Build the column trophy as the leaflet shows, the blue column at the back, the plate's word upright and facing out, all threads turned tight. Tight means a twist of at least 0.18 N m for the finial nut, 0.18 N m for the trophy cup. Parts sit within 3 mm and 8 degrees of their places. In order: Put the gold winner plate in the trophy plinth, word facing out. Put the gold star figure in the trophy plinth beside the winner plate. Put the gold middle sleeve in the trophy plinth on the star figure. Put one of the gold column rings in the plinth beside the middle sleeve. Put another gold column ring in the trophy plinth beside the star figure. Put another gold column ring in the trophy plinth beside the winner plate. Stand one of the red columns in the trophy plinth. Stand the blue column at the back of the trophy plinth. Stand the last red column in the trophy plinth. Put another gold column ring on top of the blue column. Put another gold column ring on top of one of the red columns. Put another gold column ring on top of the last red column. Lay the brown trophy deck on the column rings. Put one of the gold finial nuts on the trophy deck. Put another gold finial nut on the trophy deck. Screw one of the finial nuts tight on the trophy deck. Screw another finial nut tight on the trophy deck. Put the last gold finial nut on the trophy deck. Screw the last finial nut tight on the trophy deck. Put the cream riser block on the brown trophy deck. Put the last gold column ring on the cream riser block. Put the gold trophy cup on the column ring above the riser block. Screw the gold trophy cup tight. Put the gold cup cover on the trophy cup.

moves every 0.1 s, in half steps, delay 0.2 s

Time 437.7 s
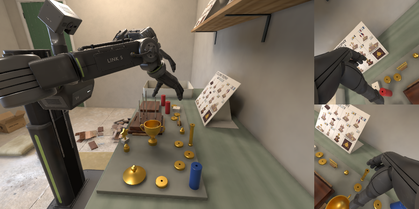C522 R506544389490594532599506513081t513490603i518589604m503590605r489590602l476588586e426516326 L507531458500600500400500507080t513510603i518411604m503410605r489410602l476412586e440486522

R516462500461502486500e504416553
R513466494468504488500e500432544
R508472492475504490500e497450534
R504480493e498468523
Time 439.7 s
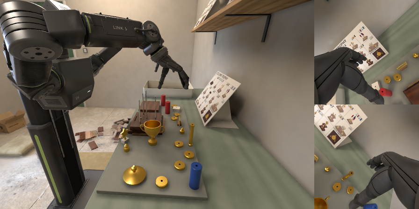C522 R511536389500600500599500511081t513490603i518589604m503590605r489590602l476588586e428493339 L507531458500600500400500507080t513510603i518411604m503410605r490412602l476413586e440486522

Lr502519463l503531461
Ll502509469
Ll500500489
Lr500499496l501500496
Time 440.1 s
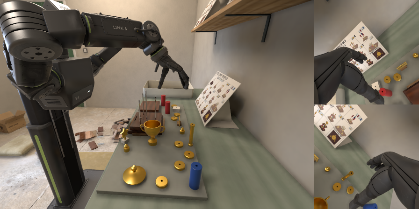C522 R511536389500600500599500511081t513490603i518589604m503590605r489590602l476588586e428493339 L507531458500600500400500507080t513510603i520411604m505410605r491467563l482468564e440486522

Lr500500498
Ri501500500r500491501l500498501
Rm501500500r500464495l502480506 Lr500499499
Ri502500500m502500500r502447473l505455497 Lr500499499
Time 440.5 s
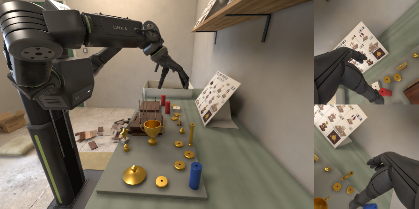C522 R511536389500600500599500511081t513490603i518589604m503590605r489590602l476588586e428493339 L507531458500600500400500507080t513511603i520411604m505410605r492467557l482468551e440486522

Rr502458456l506449473 Ll500499500
Rl503469461
Rl502491469
Rl500500489
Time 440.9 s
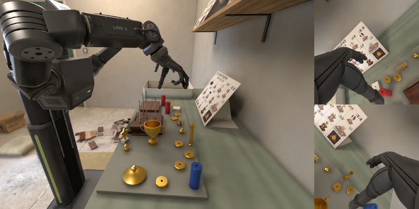C522 R511536389500600500599500511081t513490603i520589604m505590605r491534568l482534572e428493339 L507531458500600500400500507080t513511603i520411604m505410605r492466556l482467550e440486522

Ri500499500r500501496l501501496 Li500501500
R501502502t500506501i500491501m500494500 L501506498t500494501i500509501m500506500
R507512502500502500500t500511501i500486501m500488500 L505518495t500489501i500514501m500512500
R519528501499504498500t500512501i500487500m500488500l500500499 L515540486t500488501i500513500m500512500
